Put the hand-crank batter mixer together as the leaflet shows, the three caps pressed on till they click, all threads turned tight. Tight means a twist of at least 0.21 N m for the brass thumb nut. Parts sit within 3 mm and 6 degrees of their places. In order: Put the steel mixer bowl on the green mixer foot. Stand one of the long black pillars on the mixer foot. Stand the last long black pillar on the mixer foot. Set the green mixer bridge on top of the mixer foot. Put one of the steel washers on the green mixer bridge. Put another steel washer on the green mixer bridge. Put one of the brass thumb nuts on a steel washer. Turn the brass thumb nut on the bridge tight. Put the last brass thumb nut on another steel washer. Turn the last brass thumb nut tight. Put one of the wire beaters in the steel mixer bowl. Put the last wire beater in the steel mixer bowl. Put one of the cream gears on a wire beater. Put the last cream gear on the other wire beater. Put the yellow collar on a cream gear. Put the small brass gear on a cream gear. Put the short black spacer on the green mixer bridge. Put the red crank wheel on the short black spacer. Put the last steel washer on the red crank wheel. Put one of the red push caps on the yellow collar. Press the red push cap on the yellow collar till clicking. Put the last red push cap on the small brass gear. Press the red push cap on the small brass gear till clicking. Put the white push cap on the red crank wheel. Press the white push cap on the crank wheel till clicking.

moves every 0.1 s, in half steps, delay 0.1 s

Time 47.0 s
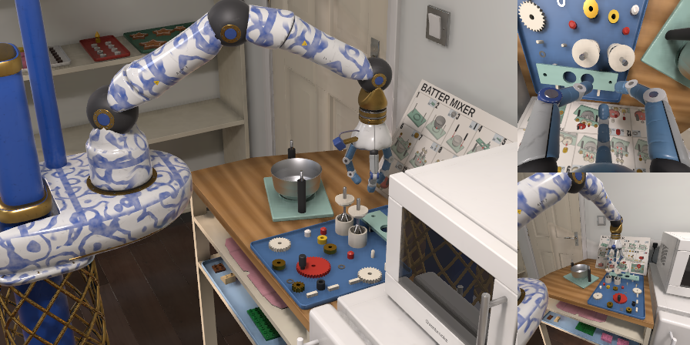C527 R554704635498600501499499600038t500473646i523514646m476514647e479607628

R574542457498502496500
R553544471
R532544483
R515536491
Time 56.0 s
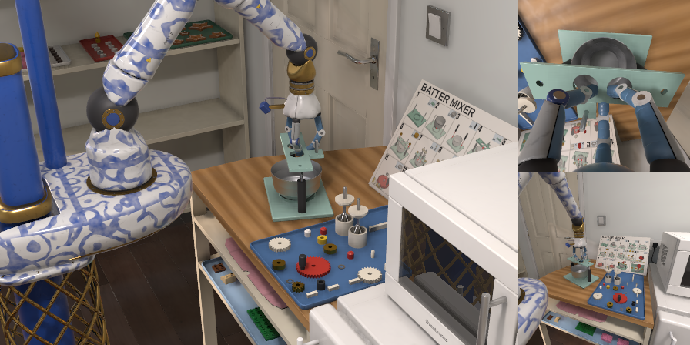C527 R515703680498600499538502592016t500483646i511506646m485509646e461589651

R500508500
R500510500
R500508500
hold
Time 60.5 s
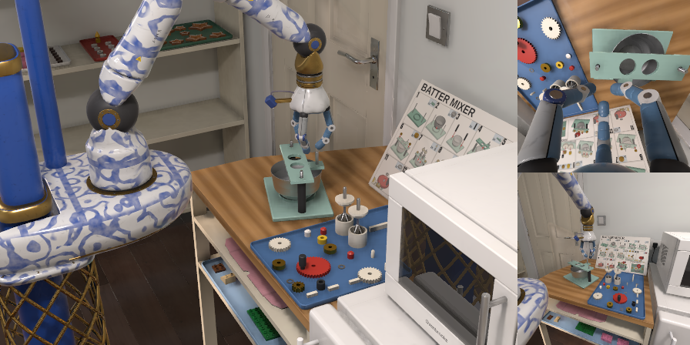C527 R520692658499600500540501591022t500479646i516509645m484509645e455584641

R522536392498504500500t500498502i505503503m496502503
R520538391498504498500t500502500i498499500m502499500e525522450
R518538393500504498500t500497501i506503502m495503502e525524448
R520538391500504498500t500498501e527528450
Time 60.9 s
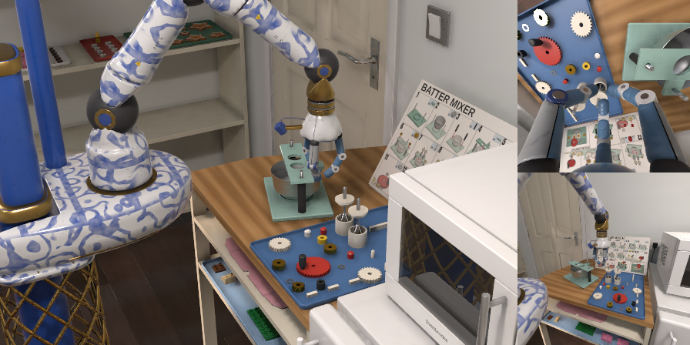C527 R525699636499600500543501590017t500482646i514508645m486508645e461588632

R522540394498504498500t500498501i504502501e529532453
R522546396498504498500m498501501
R519552401500504498500
R516562419500504500500
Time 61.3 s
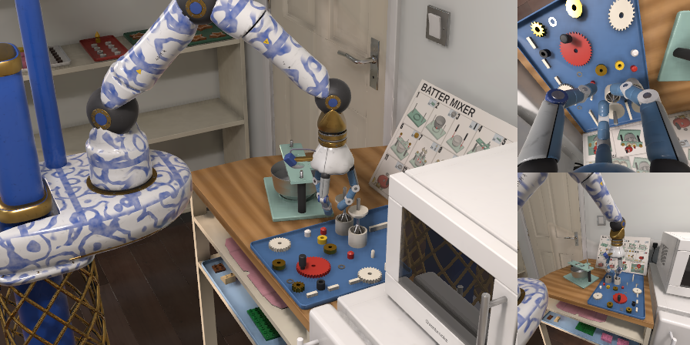C527 R530708613499600500546500589023t500480647i517510646m483510646e467595621

R512568441
R507566467
R503556486
R500540498
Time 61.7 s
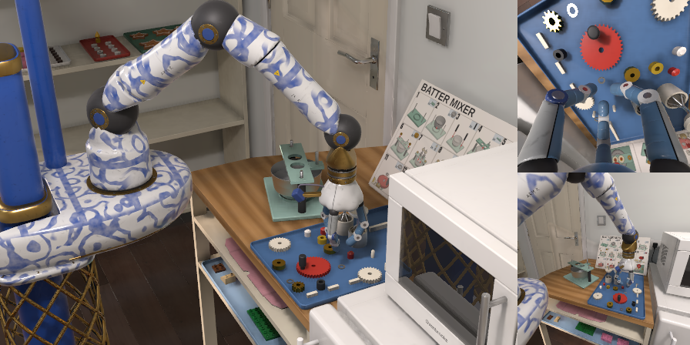C527 R532721600499600501547500588024t500480647i517510646m483510647e473605613

R500526502
hold
hold
R500500500
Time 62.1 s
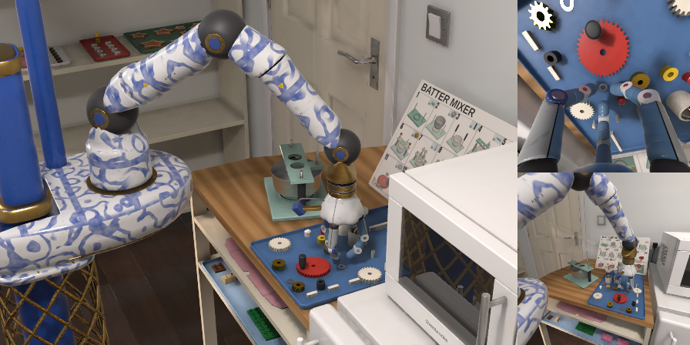C527 R532728600499600500547500588024t500480647i517510646m483510647e476609612

hold
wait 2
R500508500
R502518498
R502522498
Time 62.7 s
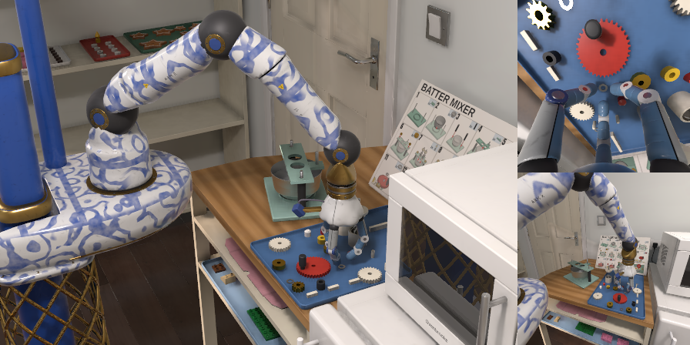C527 R532729600500600500547500588024t500480647i517510646m483510647e476609612

R500520498
R500514500
R500510500
hold
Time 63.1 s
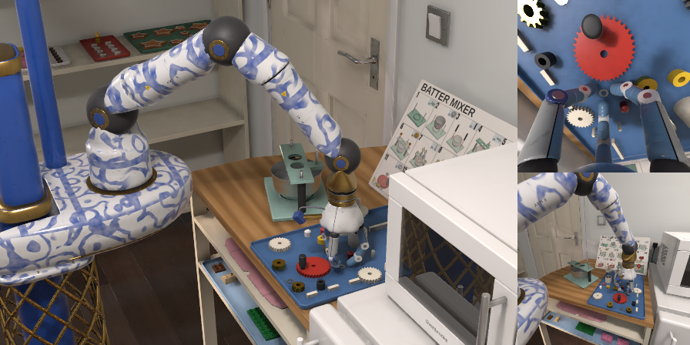C527 R533733599499600500547500588024t500480647i517510646m483510646e478612612

R500504500
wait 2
Rt500505500i496498500m504498500
hold
Rt500505500
Rt500505500i496498500m504498500
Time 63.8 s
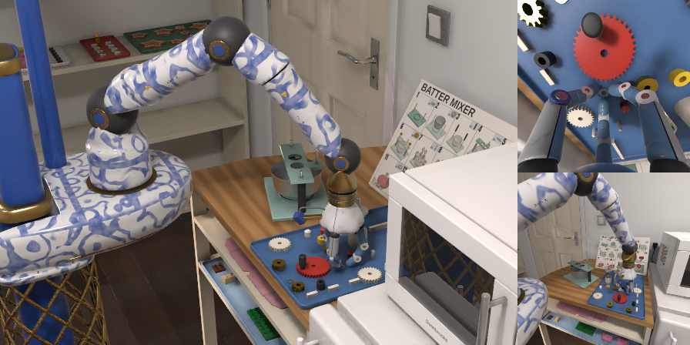C527 R533733599500600500547500588016t500484647i514508646m486508646e478612612

Rt500505500
Rt500505500i497498500m503498500
Rt500505500i496498500m504498500
Rt500504500
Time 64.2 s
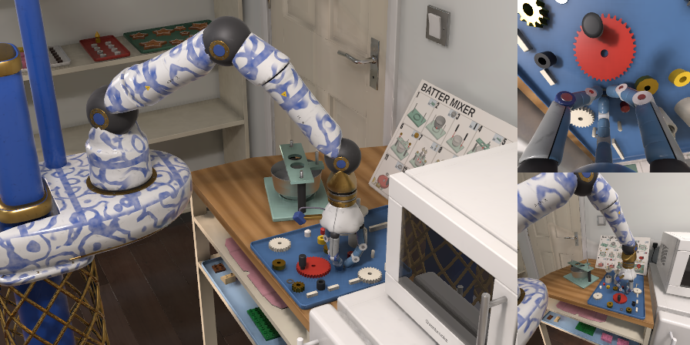C527 R533733599500600500547500588007t500490646i511506646m489506646e478612612

Rt500504500i496498500m503498500
Rt500504500i496498500m504498500
Ri501500500m504498500
Rt500502498i497498498m503498498
Rt500505497i493496496m506496496
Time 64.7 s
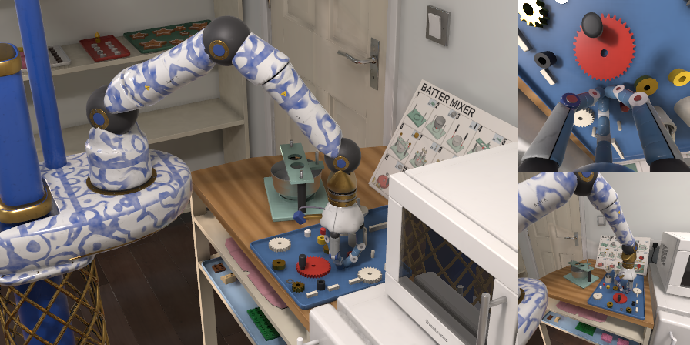C527 R533733599500600500547500588001t500494647i509505647m492505647e478612612

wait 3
R498498500
R498488500
R500470500
R500454500
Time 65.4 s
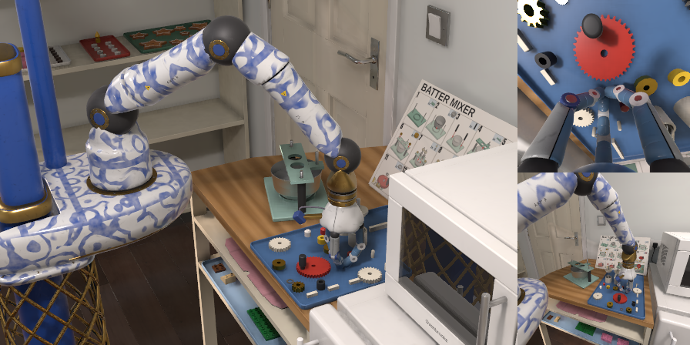C527 R533732599500600500547500588001t500494647i508505647m492504646e477611612

R502436502
R504424504500498500500
R517416514500496500500
R534416525500494500500
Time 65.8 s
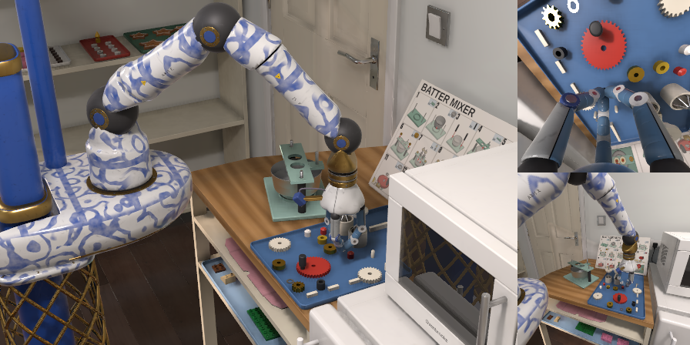C527 R533719600500600500547500588001t500494647i508505647m492504646e473604614

R554430539500492500500
R569448551500490500500
R577470558500488502500
R579488560500488502500
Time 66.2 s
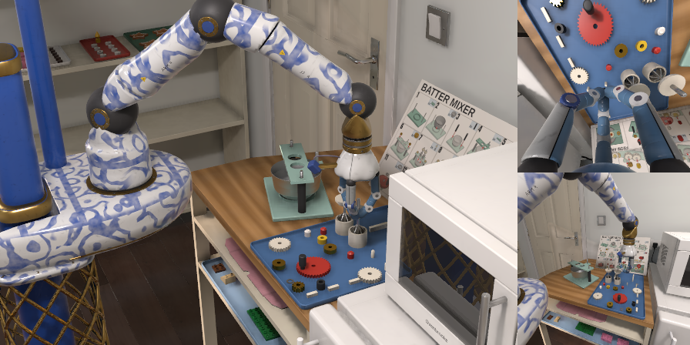C527 R543705607500600500542500591001t500494647i508505647m492504646e473602618

R575518557500490500500
R565544550500492498500
R543574534500494498500
R521592516500496498500
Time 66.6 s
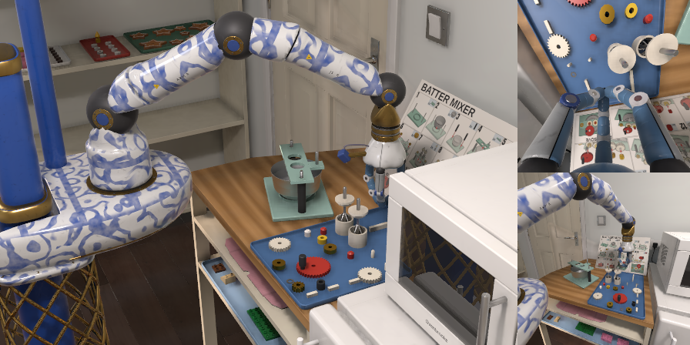C527 R558707619499600500535500594001t500494647i508505647m492504646e483615624

R508592505
R502582500
R498566500
R498550500
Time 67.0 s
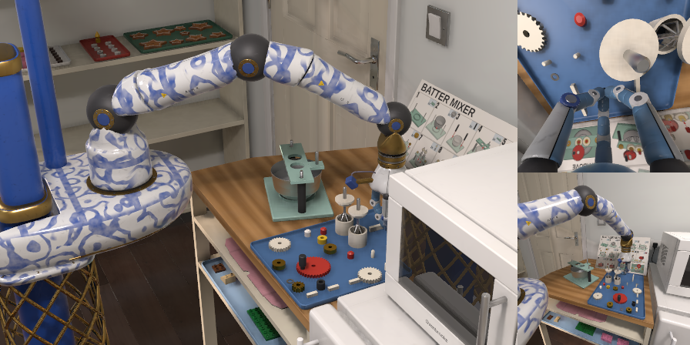C527 R561725621499600500533500594001t500494647i508505647m492504646e489626624

R498530500
R500516500
R500506500
R500502500
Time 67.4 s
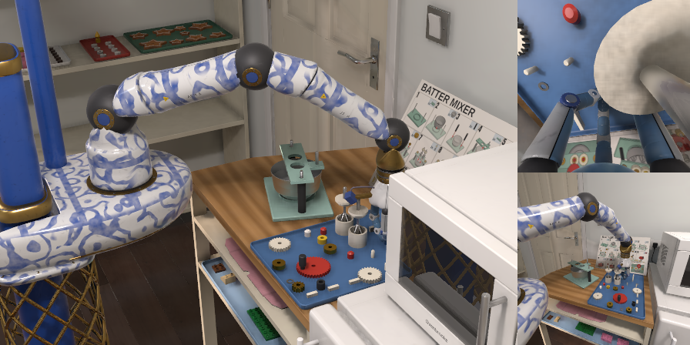C527 R561732621500600500533500594001t500494647i508505647m492504646e490630624

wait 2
Rt500503498i495497497m505497497
Rt500496499i501501498m499501498
Rt500488500i508505500m492505500
Rt500486501i510506501m490506501
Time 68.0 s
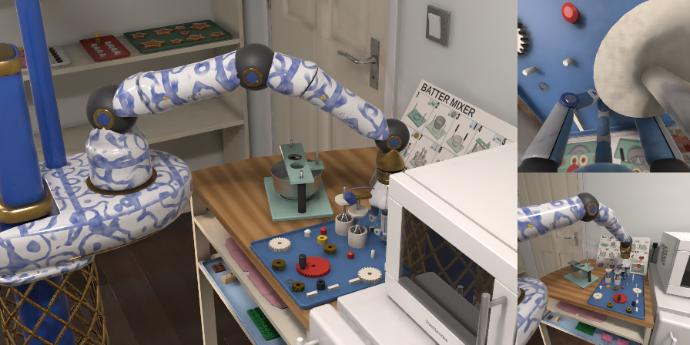C527 R561733621500600500533500594001t500493646i508505646m492504646e490630624

Rt500489501
Rt500495500
Rt500498500i504502500m497502500
hold
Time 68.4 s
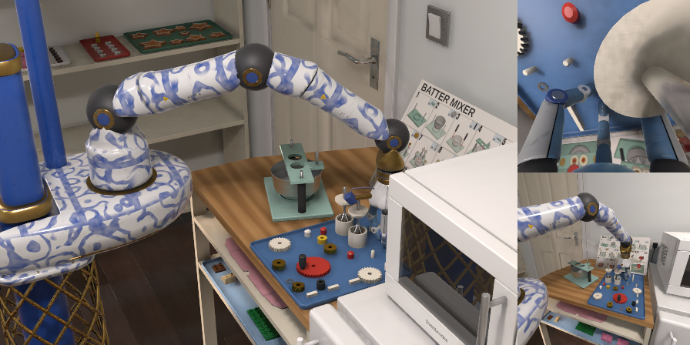C527 R561733621500600500533500594024t500479647i517510647m483510647e490630624

Rm498501500
hold
hold
R500486500
R500468500
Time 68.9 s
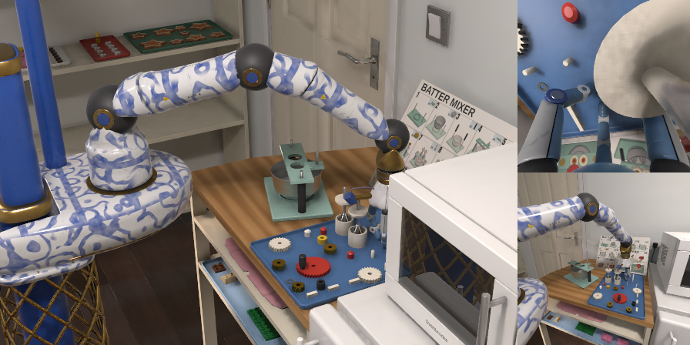C527 R561733621500600500533500594027t500479647i519511646m481511646e490630624

R500446500i500500501
R500430500i499500500
R500424500m501500500
R500426498
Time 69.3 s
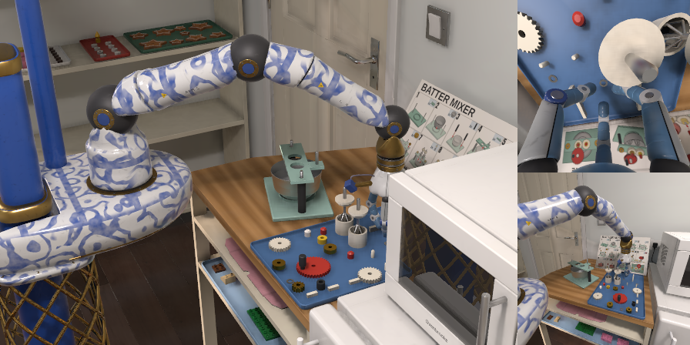C527 R561723621500600500533500594028t500478647i520511647m481511646e488624625

R500440498
R500456500
R500476500
hold
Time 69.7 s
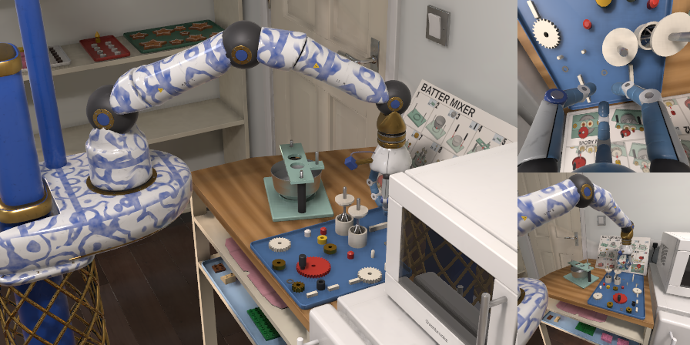C527 R561710621500600500533500594027t500478647i519511646m482511646e485618625

hold
hold
Rt500497501i502501501m497501501
Rt500483505i515508505m485509505
Rt500461505i534519505m466519505
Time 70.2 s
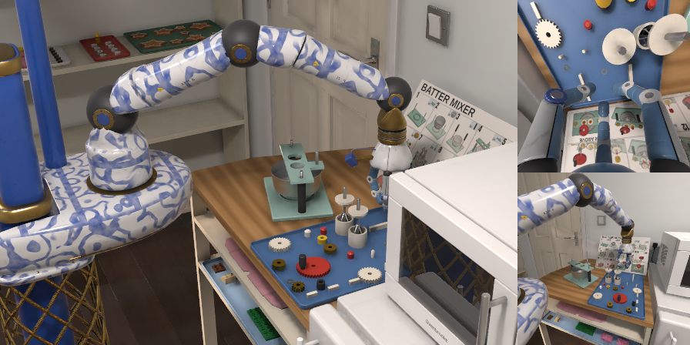C527 R561709621500600500533500594030t500477648i520512647m480511647e485618625

Rt500451500i545526500m456525500
Rt500458495i538522495m461522495
hold
Rt500489496
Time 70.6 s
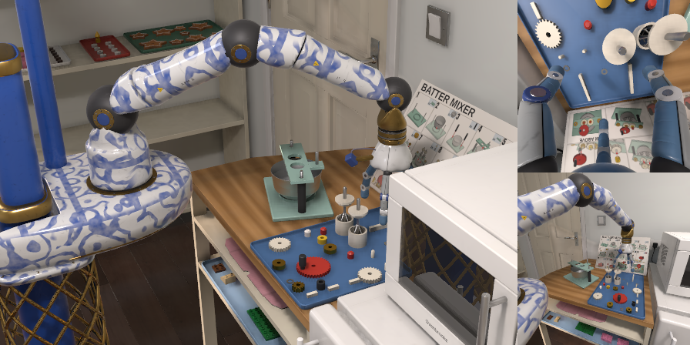C527 R561709621500600500533500594134t500424649i565537649m435537649e485618625

Rt500496499
hold
hold
Rt500501500
R500494500500502500500
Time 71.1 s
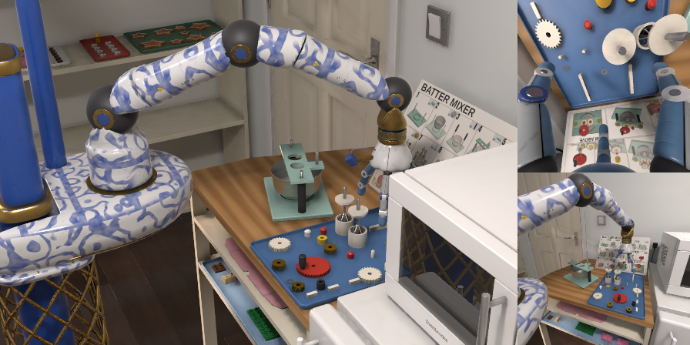C527 R561709621500600500533500594142t500417647i570541647m429541646e485618625

R500484500500506500500
R500478500500518500500t500505500i495497500m505497500
R500480500500534500500t500511500i490494500m510494500
R500482500500550500500t500511500i490494500m510494500
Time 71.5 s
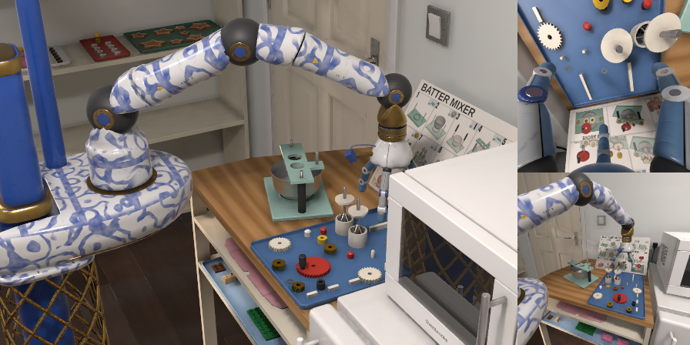C527 R561707621500600500539500592142t500420647i569540647m430540647e485617625

R500482500500564498500t500509500i490494500m510495500
R500482500500572498500t500507500i490494500m510495500
R500484500500574500500t500505500i490494500m510494500
R500486500500576500500t500505500i490494500m510494500
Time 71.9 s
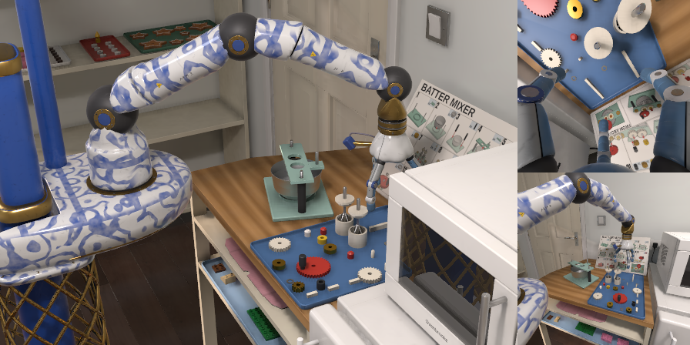C527 R561703621500600500574500568115t500433647i556532647m444533647e484615628

R500490500500576498500t500506500i490494500m510494500
R500496500500576498500t500508500i490494500m510494500
R500506500500576500500t500509500i490494498m510494499
R500512500500576500500t500509500i490494494m510494495
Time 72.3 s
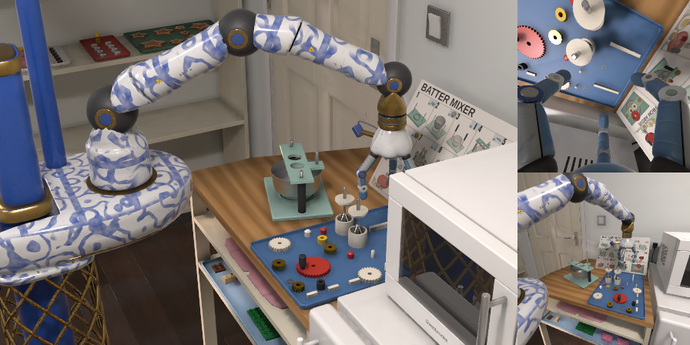C527 R561701621500600500598500519091t500440647i544525647m456526647e484614631

R500514500500576500500t500509500i489494490m510494491
R500516500500574498500t500509499i489494488m511494487
R500518500498574498500t500510496i490495491m510494490
R500530500498566500500t500511492i491495496m509495495
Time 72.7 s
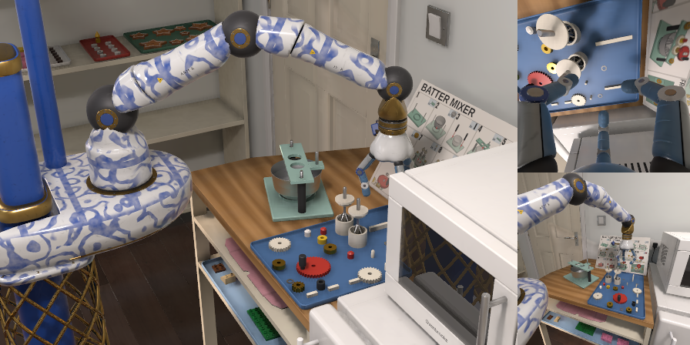C527 R561704621500600500594500465063t500452647i530517637m469518638e485615634

R498552500500552500500t500511489i492495499m509495499
R500572500500532498500t500512490i495497500m505497500
R498582500t500510493i495497499m505497499
R500578500t500508497
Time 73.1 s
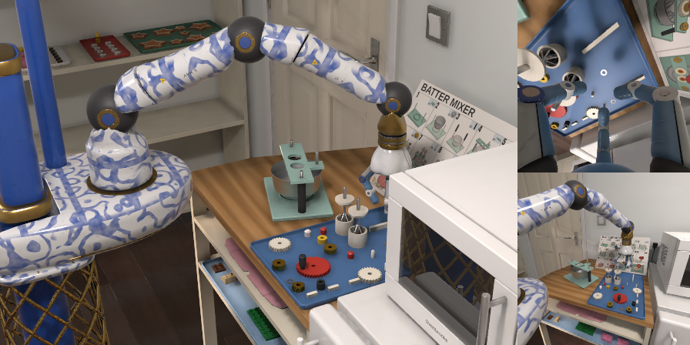C527 R561714621500600500574500432038t500467636i520511633m479512633e488620636

R500566500t500506499i498499500m503499500
R500548500t500505500
R500532500t500506500
R500516500t500503499i498499499m502499499
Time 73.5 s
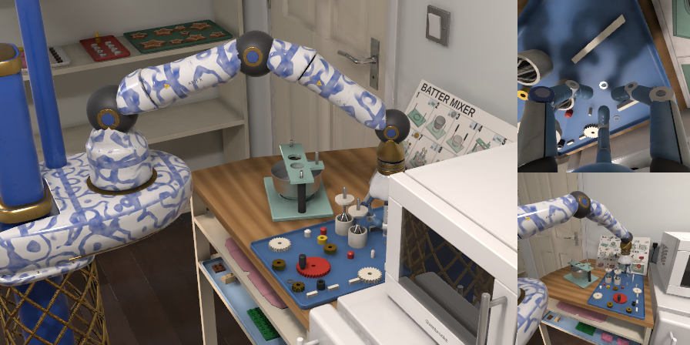C527 R561728621500600500573500432027t500476633i518510633m482510633e491627636

Rt500504498i495497497m504497497
Rt500500499i499500500m501499500
Rt500501501i501501501m499501501
R500500500
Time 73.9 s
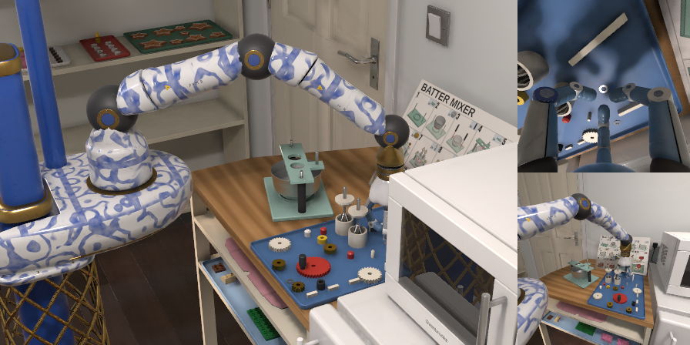C527 R561730621500600500573500432020t500480631i515508631m485509631e491628636

hold
Rm499500500
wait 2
R500510500
R500522502
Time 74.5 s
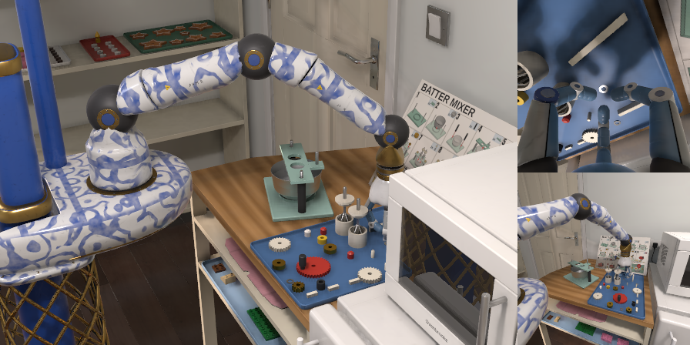C527 R561730621500600500573500432023t500480633i517510633m483510633e491628636

R500528502
R498526500
R498520500
R500512500
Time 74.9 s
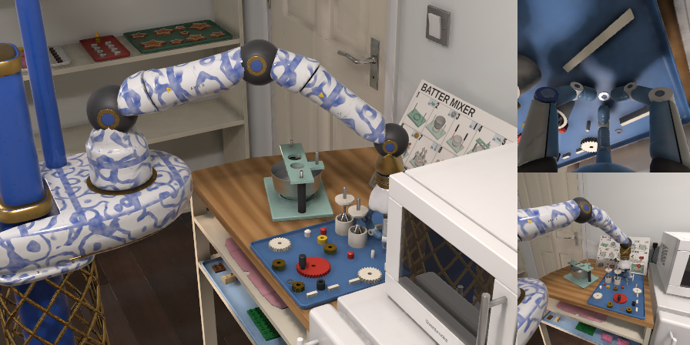C527 R561736621500600500573500432023t500480633i517510633m483510633e492632636

R500506500
Ri501500500
R500504500t500499500
hold
Rt500502500i498499500m502499500
Rt500504501i496498501m504498501
hold
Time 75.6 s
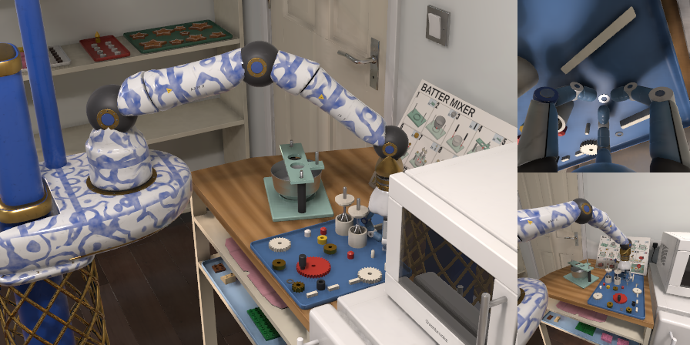C527 R561737621500600500573500432022t500481632i517510632m483510632e492632636

Rt500504501i496498501m504498501
Rt500504500i496497500m504497500
Rt500504500i496497500m504497500
Rt500504500i496497500m504497500
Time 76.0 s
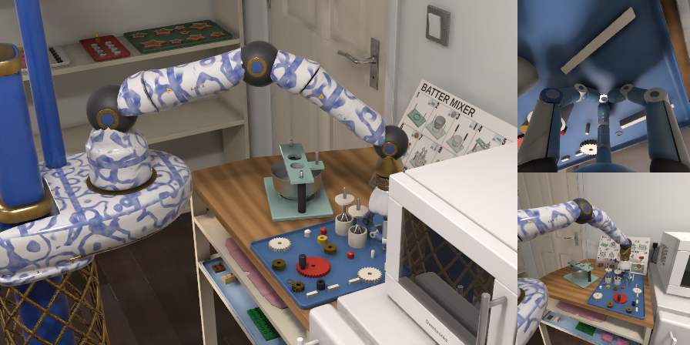C527 R561737621500600500573499432011t500486632i512507632m488507633e492632636

Rt500500499i499499499m502499499
Rt500502497i496498496m505498496
Ri495497496
Rt500503498i495498497
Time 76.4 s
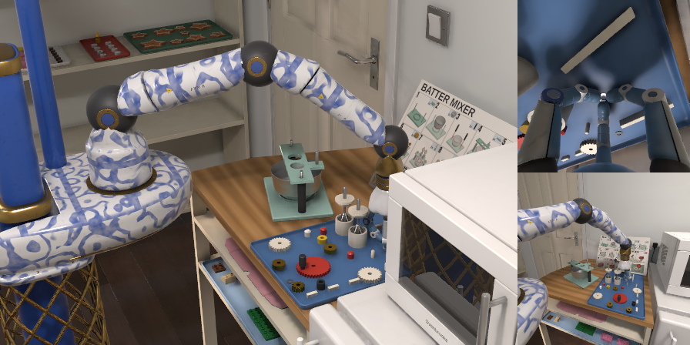C527 R561737621500600500573499432010t500486632i511506633m489506633e492632636

hold
hold
R500496500
R500486500
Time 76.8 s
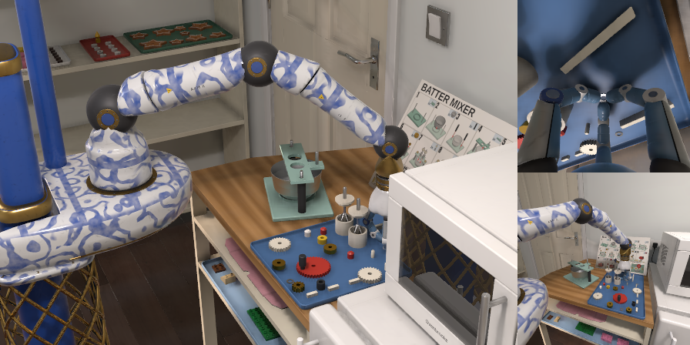C527 R561737621500600500573499432010t500487632i511506632m489506632e492632636

R500468500
R498452500
R500434500
R500418502500498502500
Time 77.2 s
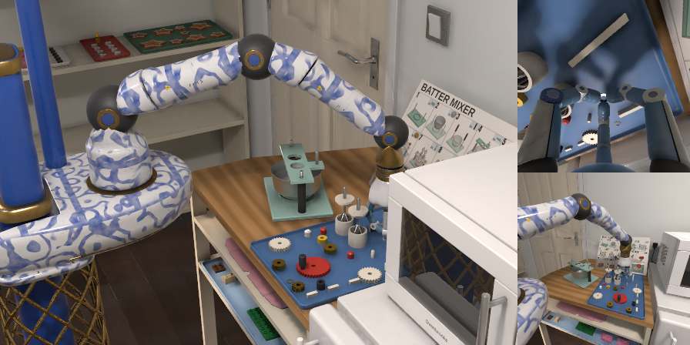C527 R561729621501600500573499432010t500487632i511506633m489506632e491629636

R491406507500482502500
R478404516502462502500
R461420528502444502500
R446442541500430502500
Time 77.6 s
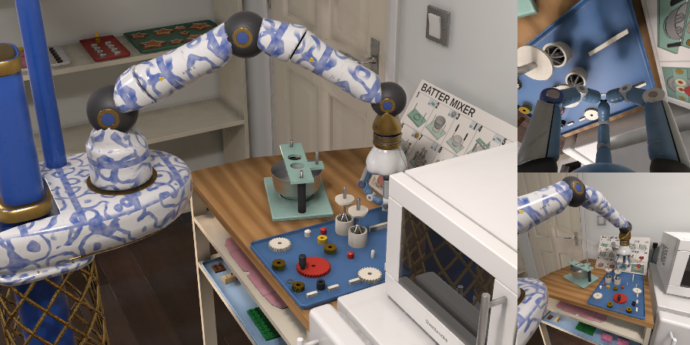C527 R558710624500600500584500446010t500487632i511506633m489507632e486617637

R439462548500424502500
R437474550500424502500
R439484546500424502500
R439490546500424504500
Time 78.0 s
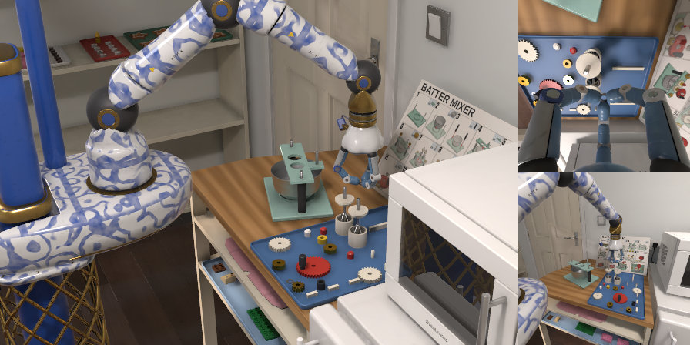C527 R546703633501600500600499496010t500487632i511506633m489507632e476602638

R439494546500424504500
R441496549502424502500t500502499m504497497
R437496550502424502500
R435496550500426502500
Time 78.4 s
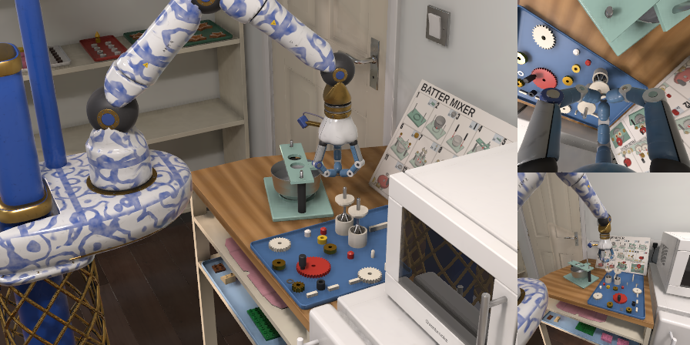C527 R533702643501600500587499549010t500487632i511506632m489506632e467593639

R435498552500430502500
R437498550500438502500
R444498543500452502500
R457500534500466502500
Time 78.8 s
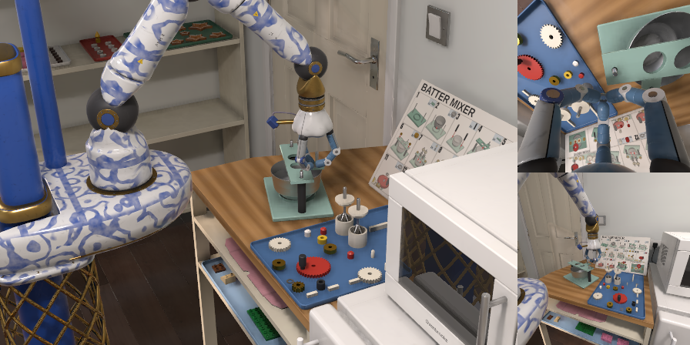C527 R519701653501600500554500584010t500486632i511506632m489506632e459587640

R474506524502480502500
R487512511
R496510504500498502500
hold
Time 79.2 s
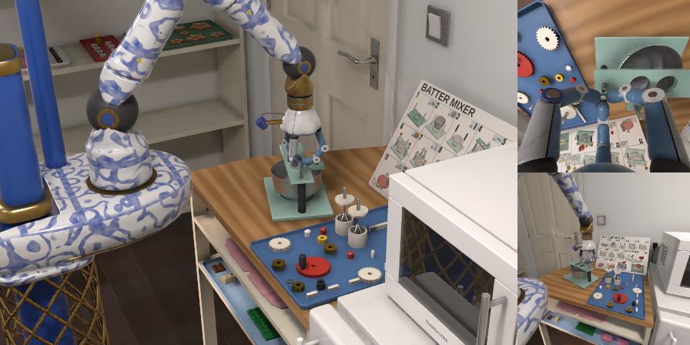C527 R514703657500600500543500590010t500486632i511506632m489506632e456585641

hold
hold
hold
R500506500
R500512498
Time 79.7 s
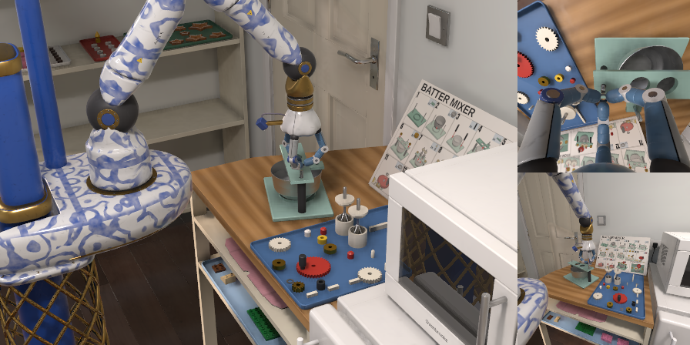C527 R514703657500600500543500590010t500486632i511506632m489506632e457585641

R500512498
R500508500
R498506500
R498506500
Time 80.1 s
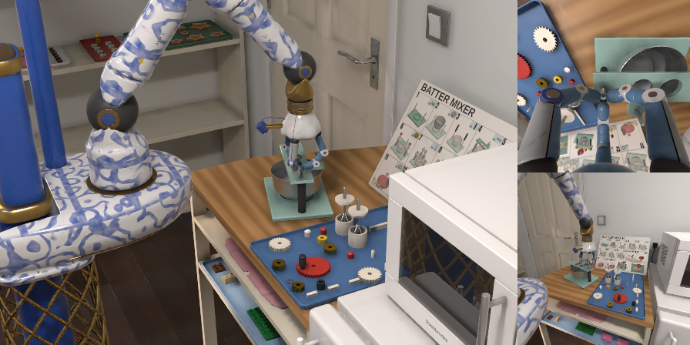C527 R514705657500600500543500590010t500486632i511506632m489506632e458586641

R500506500
R500508500
R500510500
R500512500
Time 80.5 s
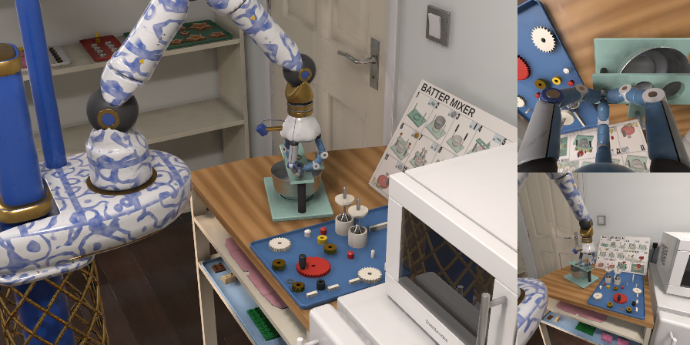C527 R514707657500600500543500590010t500486632i511506632m489506632e459587641

R500514500
R500514500
R500512500
R500510500
